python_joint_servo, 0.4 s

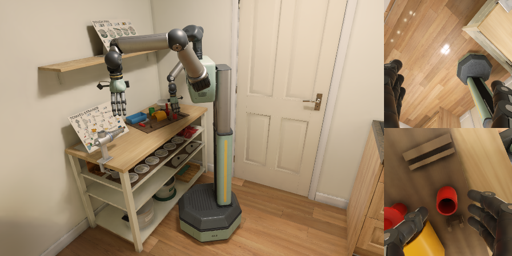R joints 30 104 -75 122 -46 -10 -9, 233 -509 82, -2 1 -100, -42 91 1, 58, tips 0 -39 145, 23 37 147, 0 37 146, -23 37 147. L joints -20 142 17 88 -78 48 -159, 496 459 489, 0 0 -100, 0 -100 0, 126, tips 0 76 145, 23 -74 147, 0 -74 147, -23 -74 147. Torso joints 845. Base. Camera 237 1621 886, -7 -90 -42, -99 10 -5
right.servo_j([0.530, 1.819, -1.317, 2.124, -0.803, -0.170, -0.163])
right.gripper.move(0.058)
right.move_thumb(0.000, -0.039, 0.145)
right.move_index(0.023, 0.037, 0.147)
right.move_middle(0.000, 0.037, 0.146)
right.move_ring(-0.023, 0.037, 0.147)
left.servo_j([-0.353, 2.471, 0.297, 1.539, -1.366, 0.834, -2.776])
left.gripper.move(0.126)
left.move_thumb(0.000, 0.076, 0.145)
left.move_index(0.023, -0.074, 0.147)
left.move_middle(0.000, -0.074, 0.147)
left.move_ring(-0.023, -0.074, 0.147)
torso.move(0.845)
base.move(0.000, 0.000, 0.000)

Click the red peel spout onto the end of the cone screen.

right.servo_j([0.491, 1.741, -1.358, 2.053, -0.734, -0.210, -0.193])
right.move_index(0.023, 0.037, 0.146)
right.move_ring(-0.023, 0.038, 0.146)
left.servo_j([-0.351, 2.470, 0.296, 1.541, -1.366, 0.833, -2.776])
